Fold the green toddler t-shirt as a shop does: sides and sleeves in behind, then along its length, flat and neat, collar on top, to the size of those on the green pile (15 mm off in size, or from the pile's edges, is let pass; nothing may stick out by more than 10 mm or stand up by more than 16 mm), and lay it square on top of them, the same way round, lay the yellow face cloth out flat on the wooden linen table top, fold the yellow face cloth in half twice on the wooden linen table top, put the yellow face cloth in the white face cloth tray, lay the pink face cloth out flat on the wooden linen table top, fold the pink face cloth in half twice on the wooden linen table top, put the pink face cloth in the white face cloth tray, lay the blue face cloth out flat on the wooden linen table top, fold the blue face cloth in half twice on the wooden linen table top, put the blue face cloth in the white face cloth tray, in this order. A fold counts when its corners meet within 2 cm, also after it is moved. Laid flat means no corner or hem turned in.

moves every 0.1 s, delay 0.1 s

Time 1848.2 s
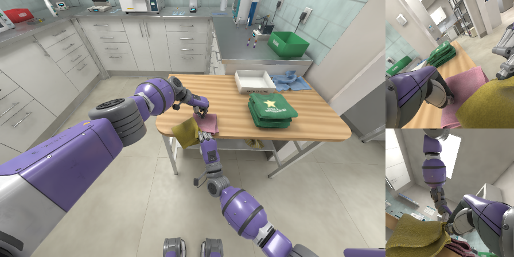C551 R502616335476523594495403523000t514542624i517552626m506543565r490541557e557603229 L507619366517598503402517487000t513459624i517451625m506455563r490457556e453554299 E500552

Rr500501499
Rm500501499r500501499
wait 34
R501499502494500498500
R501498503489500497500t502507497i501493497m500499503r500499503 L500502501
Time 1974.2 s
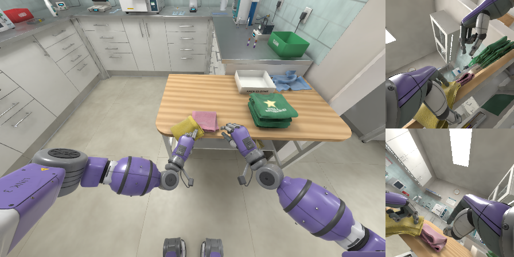C551 R526606331460553575475415547002t515534625i516559626m506543574r490540566e596583227 L496626335530559575475581447052t515499625i515407626m507457574r490460566e414575278 E500552

L499504500505501501500t500504500i500498500
L499504500505501501500t500504500i500498500
L499504500506501501500t500502500i500499500
L498503502508502501500e507502502
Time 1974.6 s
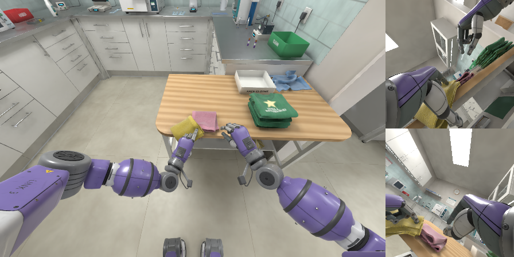C551 R526606331460553575475415547002t515534625i516559626m506543574r490540566e596583227 L495628335531552580473585454061t515505625i515401626m507457574r490460566e416577278 E500552

L499502504509503502500t500499500i500502500
L499502505510503502500t500496501i500504501r500500499
L499503504510503502500t500499500i500501500r500500499
L499502504511503501500t500497500i500503500
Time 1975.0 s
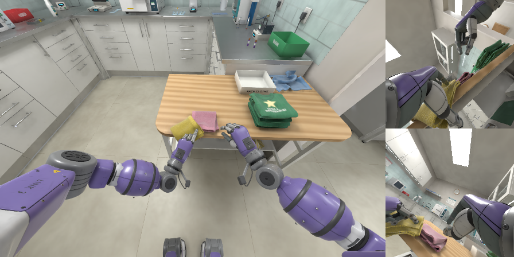C551 R526606331460553575475415547002t515534625i516559626m506543574r490540566e596583227 L495628337532542585470589467058t515503625i515404626m507457574r490460566e419579278 E500552

L499501504511504501500t500491501i500509501m500500497r500500498
L498502504510504502500t500501500i500499500m499500500r500500501
L499502504509503502500t500494501i500506501m500500499r500500499
L499501503507502502500t501485500i501516500m500500498r500499498
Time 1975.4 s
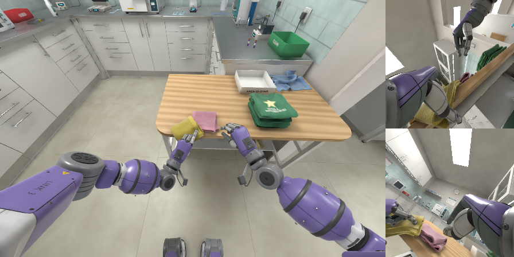C551 R526606331460553575475415547002t515534625i516559626m506543574r490540566e596583227 L494628338536532588467592481051t515498626i515408626m506457573r490460565e422580278 E500552

L500499502504501502500t502470498i502530498m500500497r500500497
L500497502503501503500t502466495i503534495m500500497r500500497
L499498502502501503500t502470491i503532490m500500497r500500497
L499499501501501503500t501476492i503530490m500500497
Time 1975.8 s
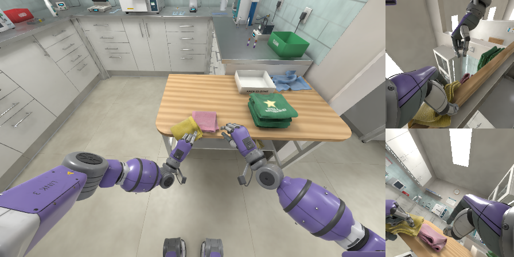C551 R526606331460553575475415547002t515534625i516559626m506543574r490540566e596583227 L494627340537525589464593489018t517474624i516426626m506457570r490460562e423580279 E500552

L499499502499500503500t499485495i503524493r500500498
Lt498493498i502513497m500500501r500500501
L499499501499500502500t497500500i501505499m500499503r500500504
L499499501499500503500t496513501i500492500m500499504r500500506
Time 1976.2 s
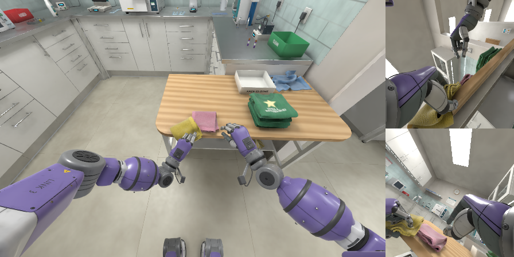C551 R526606331460553575475415547002t515534625i516559626m506543574r490540566e596583227 L494627340537527589461591489012t519471624i515431625m506457568r490459561e422579279 E500552

L499499501t496520500i500485500m500499504
L499500502499499502500t496526500i500480500m500500503
L501500501i500483499m500501504
Lt499506500i500489499
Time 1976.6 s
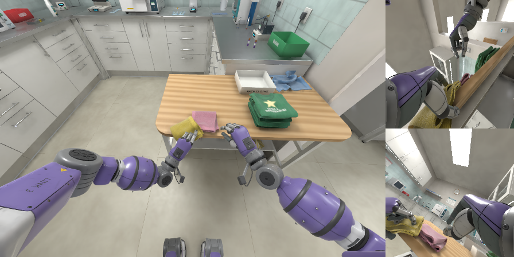C551 R526606331460553575475415547002t515534625i516559626m506543574r490540566e596583227 L494626340536528589458590488038t516489624i515417625m506456572r490459566e421578280 E500552

Lt500498500i500499500m500500501
Lt501493500i500507501
Lt500489500i500513501m500500498r500500498
Lt501485500i501517500m500500497r500500497
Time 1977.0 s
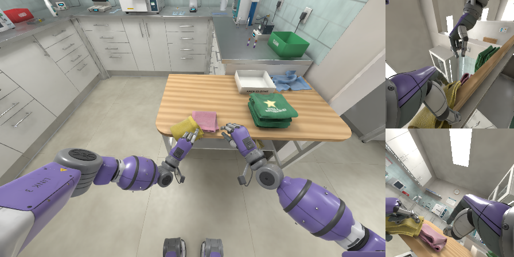C551 R526606331460553575475415547002t515534625i516559626m506543574r490540566e596583227 L494626340536529589458590488043t515492624i515412625m506456574r490459566e420578280 E500552

Lt500489500m500500497
Lm500500497r500500497
Lt500497500i500505500m500500497r500500497
Li500503500m500500497
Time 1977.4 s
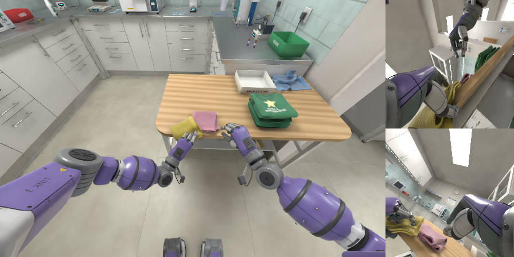C551 R526606331460553575475415547002t515534625i516559626m506543574r490540566e596583227 L494626340536529589458590488026t516481624i516424625m506456571r490459563e420578280 E500552

Lm500500497r500499498
Li500503500m500500499r500499500
Lm500500501r500500501
L500499500498499500500t499501500i499500500m500500502r500501502
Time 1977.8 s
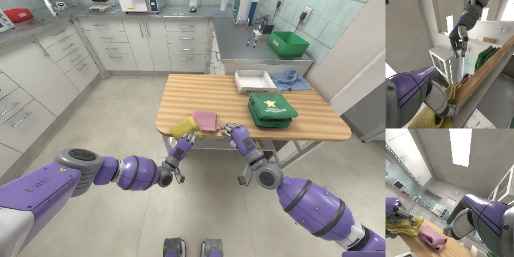C551 R526606331460553575475415547002t515534625i516559626m506543574r490540566e596583227 L494626340536529589458590488025t516480624i516424626m506456567r490458560e420578280 E500552

L500499499495499500500m500500504r500501504
L500498498494498500500t500508500i500494500m500500505r500501505
L500499498494498499500t500503500i500499500m500500505
L501498498494498499500t500507500i500495500
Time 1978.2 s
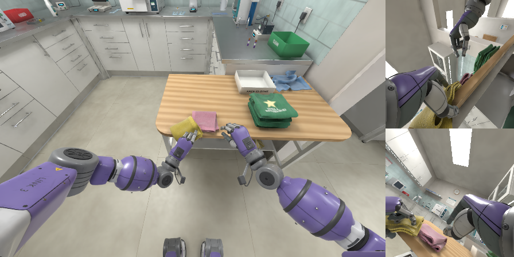C551 R526606331460553575475415547002t515534625i516559626m506543574r490540566e596583227 L494626339534534588458589481031t515484624i515420626m506457572r490460565e419577280 E500552

L501498498494498500500t500502500i500498500
L501497499495498500500t500505500i500494499e496495503
L501498499495498500500t500502500i500498500
L502497500495498501500t500501500i500499500
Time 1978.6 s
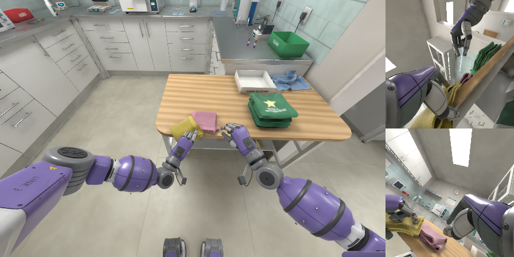C551 R527605331460553575475415547002t515534625i516559626m506543574r490540566e596583227 L494625338532541586460588473038t515489624i515416625m506456574r490460566e416576280 E500552

L501497500495498501500t500498500i500503500
L501497500496498500500t500494500i500505500m500500499
L501497499496499500500t500486499i501512499m500500497r500499498
L501497500496499501500t501477496i502522497r500500497
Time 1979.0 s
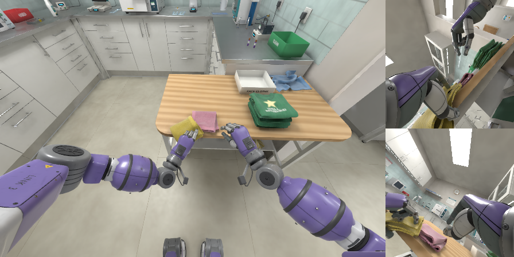C551 R526605331460553575475415547002t515534625i516559626m506543574r490540566e596583227 L495624338529547584460585466033t515486624i515420625m506456574r490460566e415574280 E500552

L501497500496499501500t502476495i503523495m500500497r500500497
L501497500497499501500t501485497i501514497m500500497r500500497
L501498500496499501500t500495500i500506499
L501498500496499502500t499502501i499501500m500500499r500500499
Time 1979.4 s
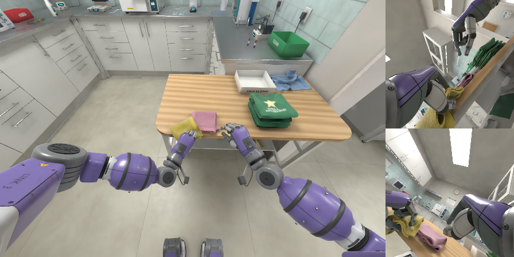C551 R526605331460553575475415547002t515534625i516559626m506543574r490540566e596583227 L495623338527551581459583462002t516464621i517438623m506456570r490460562e414573281 E500552

L501497500496499502500t499508502i499496501m500500502r500500502
L501497501497499501500t499514502i499490502m500501504r500500504
L501497501497499501500t499510502i499492502r500500504
L501497501497499501500t500507501i499493501m500500502
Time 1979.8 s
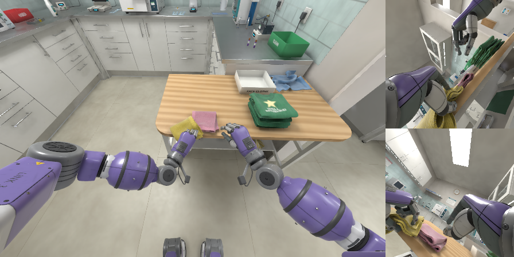C551 R526605331460553575475415547002t515534625i516559626m506543574r490540566e596583227 L496622338525557579458579456018t515476624i515430625m506457573r490460565e412571281 E500552

L501497501497499501500t500500501i499500501m500499501
L501497501497499502500i500501500
L501497501497499502500t500494499i500503499
L501497501496499502500t500487498i501510498m500500498r500500498
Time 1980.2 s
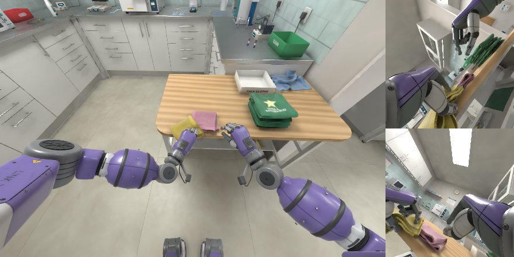C551 R526605331460553575475415547002t515534625i516559626m506543574r490540566e596583227 L496621338523560577457577453019t515477625i515430625m506456574r490460566e412570282 E500552

L501498501496499502500t501483496i502514497m500500497r500500497
L501498500496500502500t502480494i503518495m500500497
L501498500497499503500t502487496i502513496m500500497r500500497
L501498501497499503500t501493498i501508498m500500497r500500497e501493505
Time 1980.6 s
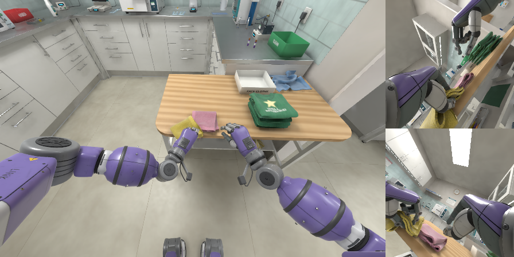C551 R526605331460553575475415547002t515534625i516559626m506543574r490540566e596583227 L496621338520565574455573448000t516463622i517440623m506456571r490460563e411568283 E500552

L501498501496499502500t500496499i500505499m500500497
Lt500498500i500502500m500500497r500500497
L500500499499500501500t500499500i500501500m500500497
Lt500500501i499500500m500500497r500499498
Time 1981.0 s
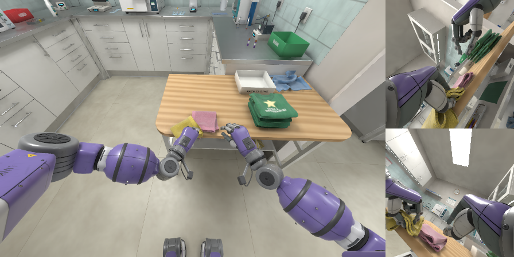C551 R526606331460553575475415547002t515534625i516559626m506543574r490540566e596583227 L496620338517568571454570445002t516464623i516439624m507456567r490460559e411566284 E500552

L500500500t500500501i499499500m500500499
Lt500501500m500500501r500499501
Lm500500503r500500503
Li500500501m500500504
Li500499501r500501503
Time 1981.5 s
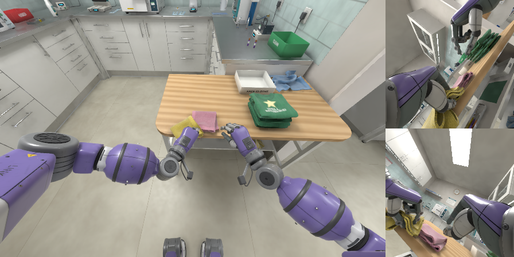C551 R526606331460553575475415547002t515534625i516559626m506543574r490540566e596583227 L496620338517568571454569445005t515466624i515438624m507456567r490459559e411566284 E500552

Lm500500503
Lt500500501r500500502
Lm500500502r500500502
hold
Lm500500502
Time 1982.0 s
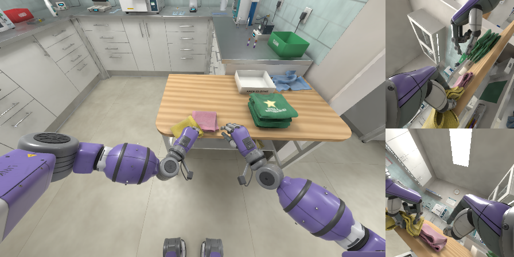C551 R526606331460553575475415547002t515534625i516559626m506543574r490540566e596583227 L496620338517568571454569445006t515467624i516437625m507456572r490459564e411566284 E500552

Lr500500501
L500499500i500501500
Lt500499500i500504500m499500502r500500502
L500498501t500495499i500505499
Lt501488497i502511497m500500498r500500499
L500499500t502482494i503516494r500500497
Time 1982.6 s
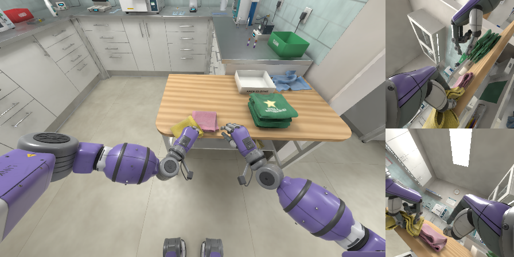C551 R526606331460553575475415547002t515534625i516559626m506543574r490540566e596583227 L496620339517568571454570445003t515465624i515439625m506456574r490459566e411566284 E500552

Lt501484494m500500497
Li502515494m500500497r500500497
Lm500500497r500500497
Lm500500497
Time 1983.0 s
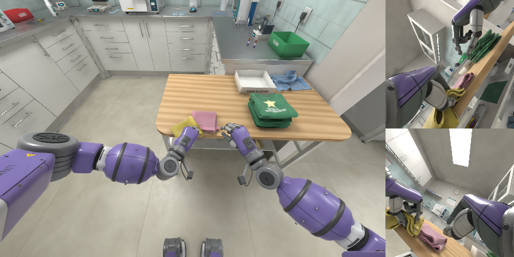C551 R526606331460553575475415547002t515534625i516559626m506543574r490540566e596583227 L496620338517568571454569445000t516462623i516441625m506456570r490459562e411566284 E500552

Lm500500497r500500497
L500499500m500500497
Lm500500497r500499497
Lm500500497
